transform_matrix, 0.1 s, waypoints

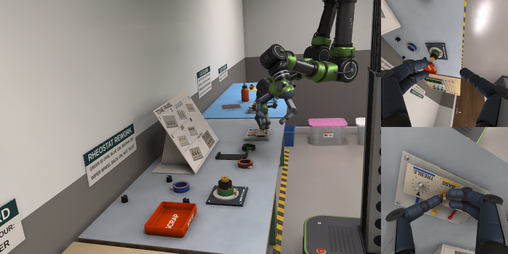R 443 35 35, -1 0 -100, -52 86 1, 12, tips 0 -15 129, 12 14 130, -12 14 130. L 344 557 229, 31 39 -87, -94 24 -23, 56, tips 0 37 134, 12 -36 136, -12 -36 136. Base. Camera 227 1777 572, 32 -91 -28, -95 -30 -9
right matrix: -0.857 -0.515 -0.012 0.443 -0.515 0.857 0.003 0.035 0.009 0.009 -1.000 0.035; gripper: 0.012; thumb: 0.000 -0.015 0.129; index: 0.012 0.014 0.130; middle: -0.012 0.014 0.130
left matrix: -0.121 -0.943 0.310 0.344 -0.889 0.241 0.389 0.557 -0.441 -0.229 -0.868 0.229; gripper: 0.056; thumb: 0.000 0.037 0.134; index: 0.012 -0.036 0.136; middle: -0.012 -0.036 0.136
base: 0.000 0.000 0.000

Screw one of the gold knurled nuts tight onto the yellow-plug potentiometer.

right matrix: -0.382 -0.924 -0.001 0.443 -0.924 0.382 -0.002 0.034 0.002 0.000 -1.000 0.035; gripper: 0.011
left matrix: -0.120 -0.943 0.312 0.344 -0.888 0.242 0.391 0.557 -0.444 -0.230 -0.866 0.230; gripper: 0.054; thumb: 0.000 0.036 0.134
